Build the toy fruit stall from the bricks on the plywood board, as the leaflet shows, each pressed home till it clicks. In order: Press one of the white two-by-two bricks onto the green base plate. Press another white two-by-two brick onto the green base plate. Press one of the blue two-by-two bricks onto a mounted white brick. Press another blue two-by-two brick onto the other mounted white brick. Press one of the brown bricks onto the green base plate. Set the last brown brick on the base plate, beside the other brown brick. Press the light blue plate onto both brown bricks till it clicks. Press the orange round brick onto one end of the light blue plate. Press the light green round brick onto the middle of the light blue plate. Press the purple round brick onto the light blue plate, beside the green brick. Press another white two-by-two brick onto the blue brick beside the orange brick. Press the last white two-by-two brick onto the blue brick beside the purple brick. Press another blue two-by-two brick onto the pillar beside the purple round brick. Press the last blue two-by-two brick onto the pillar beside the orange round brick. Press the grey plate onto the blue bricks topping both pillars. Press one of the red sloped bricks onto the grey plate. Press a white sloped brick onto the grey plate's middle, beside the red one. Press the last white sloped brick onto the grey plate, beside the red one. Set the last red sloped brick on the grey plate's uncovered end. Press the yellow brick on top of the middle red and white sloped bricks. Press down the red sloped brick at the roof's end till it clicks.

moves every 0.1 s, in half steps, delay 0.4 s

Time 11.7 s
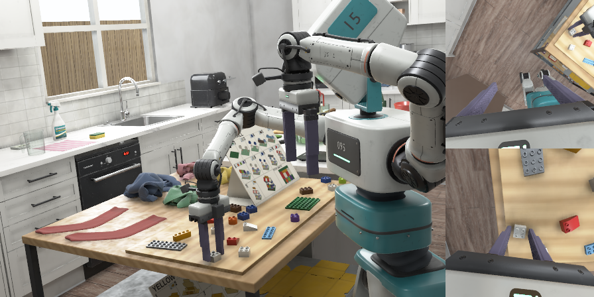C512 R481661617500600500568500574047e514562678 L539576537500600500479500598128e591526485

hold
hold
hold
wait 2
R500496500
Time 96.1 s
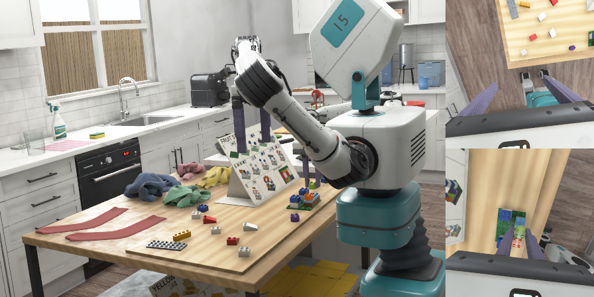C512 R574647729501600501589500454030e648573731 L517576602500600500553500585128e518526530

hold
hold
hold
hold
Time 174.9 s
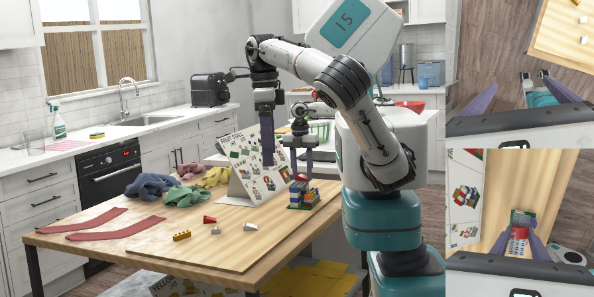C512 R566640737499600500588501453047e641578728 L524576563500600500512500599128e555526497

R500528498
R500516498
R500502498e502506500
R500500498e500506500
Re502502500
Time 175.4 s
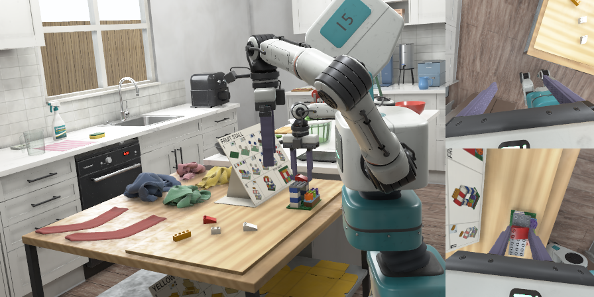C512 R566640737499600501588501453047e641578728 L524576562500600500512500599128e555526497

hold
R500500498
R500500498500500500510
R500500498500500500507
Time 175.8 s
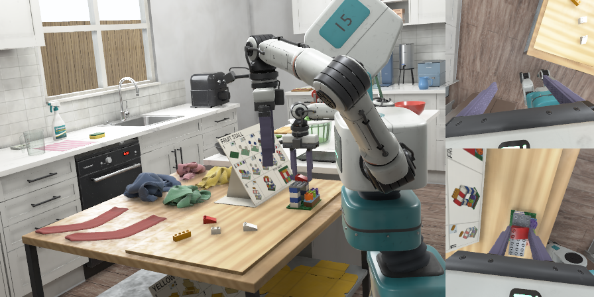C512 R566640737500600500588500453047e641579728 L523576563500600500512500599128e555526497

hold
hold
R500496500
R500476500
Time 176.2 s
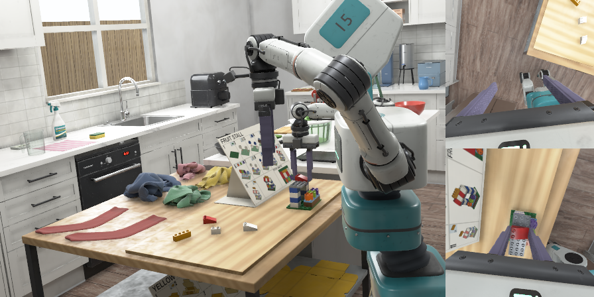C512 R566640737500600501588501453057e641579728 L523576563500600500512500599128e555526497

R498458498
R491460489500498500500
R479472476500494498500
R461486454500490498503
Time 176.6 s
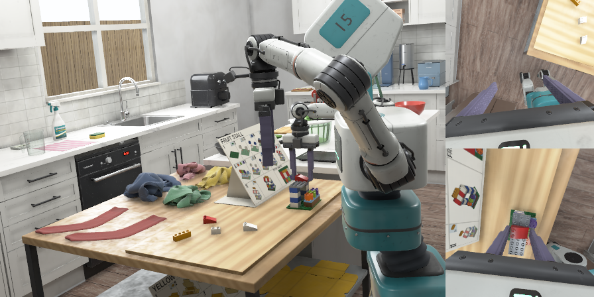C512 R566638737500600500588501453054e641579728 L523576563500600500512500599128e555526497

R444498434500488500504
R438506429500486500500
R438510431498486500506
R438518429498484500500
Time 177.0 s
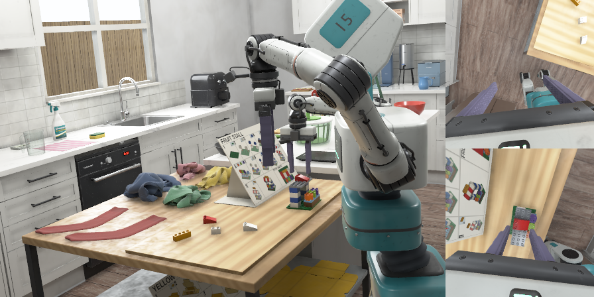C512 R561631731500600500590500456054e635579731 L523576563500600500512500599128e555526497

R435526427500484500503
R433530425500484502500
R431532425498484502500
R431534427498484500500
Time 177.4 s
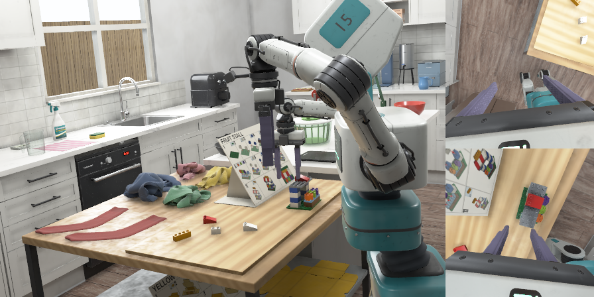C512 R548634715500600500594500467060e619580736 L523576563500600500512500599128e555526497

R433536427500484500500e400512491
R433536427500484502500e408510484
R434536429498484502500e409512476
R434540429498484502500
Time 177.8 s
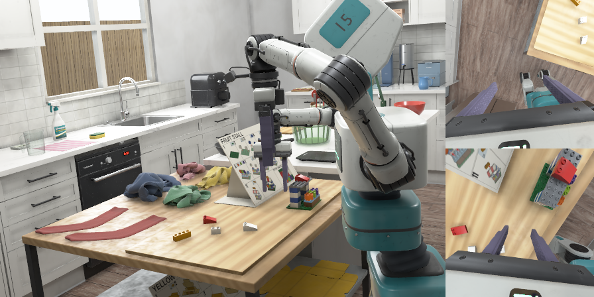C512 R533640699501600500598499478063e597583736 L523576563500600500512500599128e555526497

R438540435500486502500
R454534449500488502500
R470528469500492502500
R486516485
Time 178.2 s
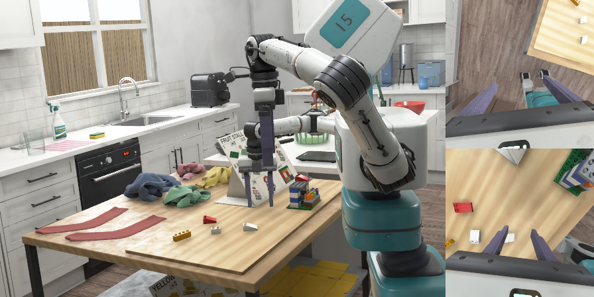C512 R519649683501600500600499490063e576586731 L523576563500600500512500599128e555526498

hold
R500500500
hold
hold
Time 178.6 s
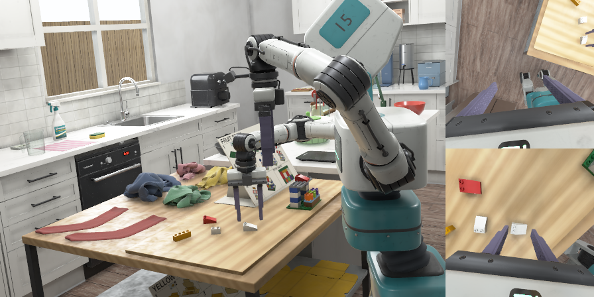C512 R511655675500600501600500496063e566589726 L523576563500600500512500599128e555526497

R500512502498500500500
R502526502
R502532502500500498500
R500528500
R500520500
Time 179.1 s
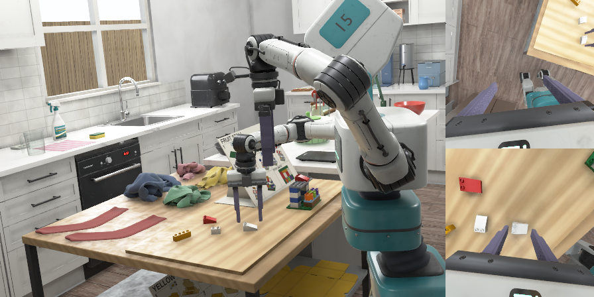C512 R511655675499600500600501496063e567589727 L523576563500600500512500599128e555526497

R500512500
hold
hold
R500500500500500500473
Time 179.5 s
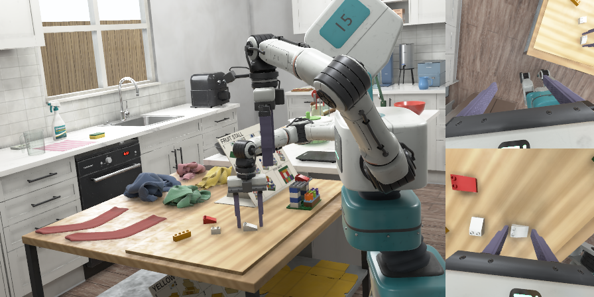C512 R512661676501600500600499496063e567591726 L523576563500600500512500599128e555526497

hold
hold
hold
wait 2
R500498500
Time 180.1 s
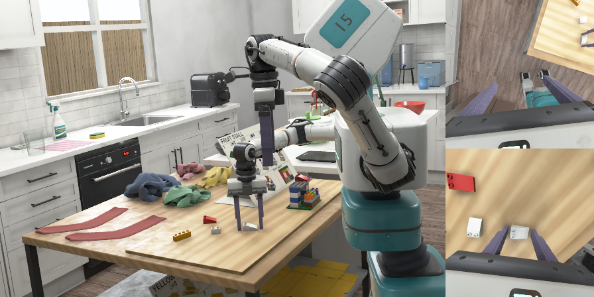C512 R512662676501600500600499496063e567592726 L523576563500600500512500599128e555526497

R500492500
R500482500
R500478500
R500478500
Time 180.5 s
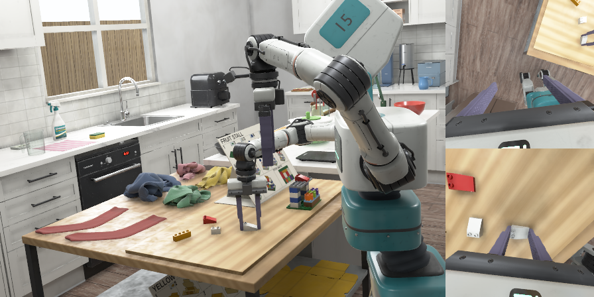C512 R512662676501600500600499496047e567592726 L523576563500600500512500599128e555526497

R500486500
R500494500
hold
hold
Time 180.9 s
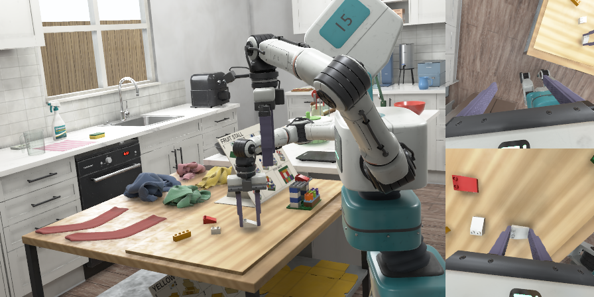C512 R512658676500600500600499496047e567590726 L523576563500600500512500599128e555526497

R516486516500504502500
R532472535500508502500
R550464553498514500500
R564462563500516498500
R566460569500518498500
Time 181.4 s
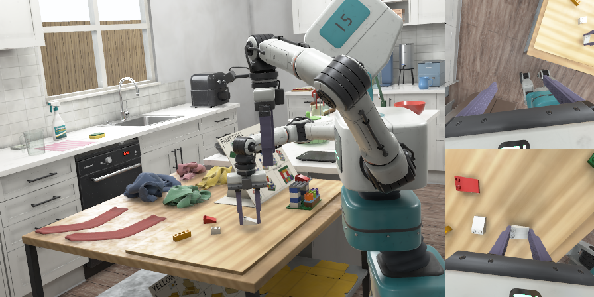C512 R512657676500600500600500496047e569589728 L523576563500600500512500599128e555526497

R566460571500518498500
R569462573500518498500
R571466572502518498500
R571468572502518498500
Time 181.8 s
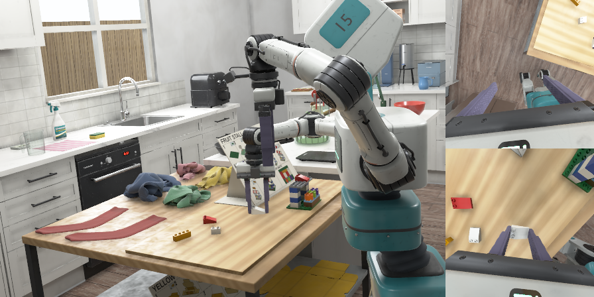C512 R523649688499600500599501485047e587585735 L523576563500600500512500599128e555526497

R569468573500518498500
R569470573500518498500
R569472573502516498500
R567476573502516500500e580496479
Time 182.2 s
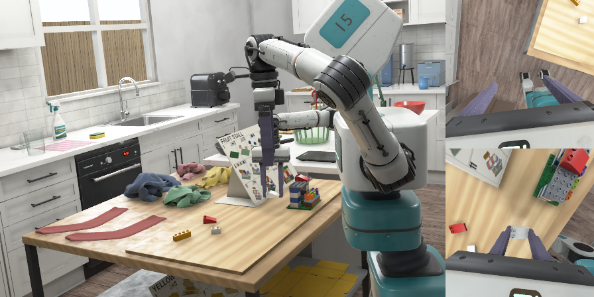C512 R538641704499600500596501472047e609581737 L523576563500600500512500599128e555526497

R562480565500516500500e570504478
R546496547500512498500
R527514527502506498500
R512528513
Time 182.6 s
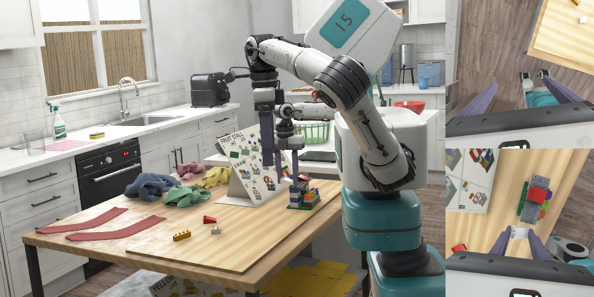C512 R553634720500600500592500460047e629579733 L523576563500600500512500599128e555526497

R502532504
R500526500
R500514500
hold
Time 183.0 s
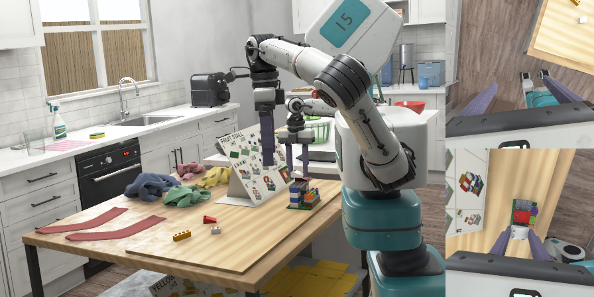C512 R562635729500600500588500453047e636579730 L523576563500600500512500599128e555526497

hold
hold
hold
hold
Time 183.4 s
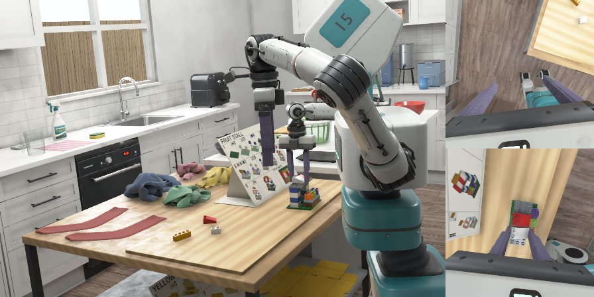C512 R562639729500600500588500453047e637579730 L523576563500600500512500599128e555526497

R498504504
R499504510
hold
R501506506
R500508502
R500512502500502500500
R500518500
R500522500
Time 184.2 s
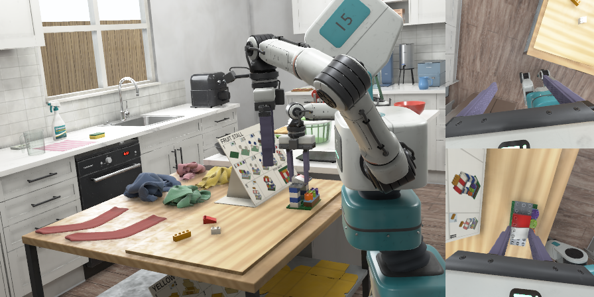C512 R562639730500600500588500453047e637578730 L523576563500600500512500599128e555526497

R500524500
R500528500
hold
R500526500
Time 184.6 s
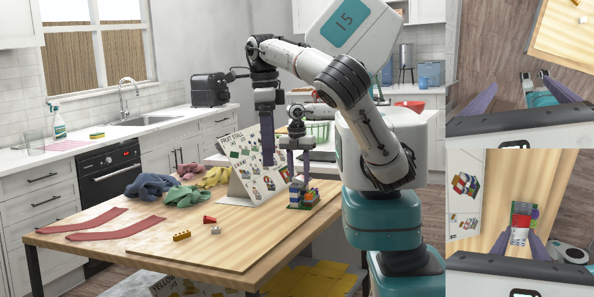C512 R562640730500600500588500453047e637578730 L524576563500600500512500599128e555526497

R500514500
R500502500
R500500498
hold
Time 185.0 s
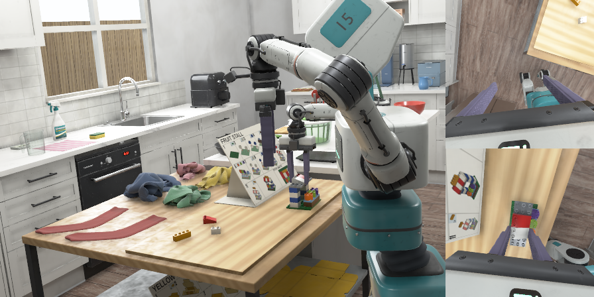C512 R562640730500600500588500452047e637578730 L524576562500600500512500599128e555526497

hold
R500500500
R500500500500500500510
R500500500500500500507
